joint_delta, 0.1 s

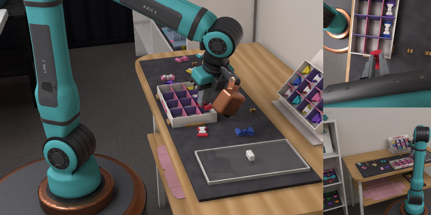R joints 8 -5 119 13 84 35, 512 -14 87, -26 27 -93, 73 68 -1, 12. Camera 676 -1183 658, -22 87 -45, 97 22 -5

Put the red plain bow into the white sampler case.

R485481529556445661498
